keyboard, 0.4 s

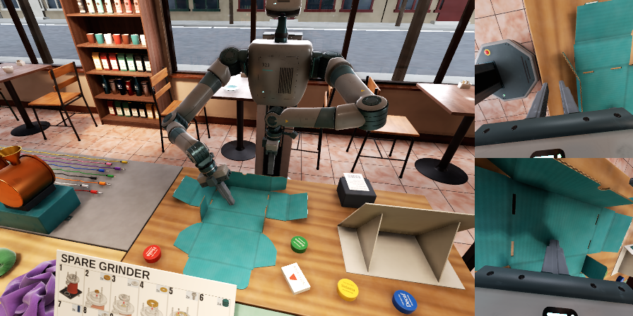R -32 741 778, 47 88 -11, 86 -48 -18, 0. L 147 684 926, 0 100 -1, -23 -1 -97, 27. Base. Camera 756, 0 56 83, 100 1 0

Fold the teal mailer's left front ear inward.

L> d36 f3 s36 z6
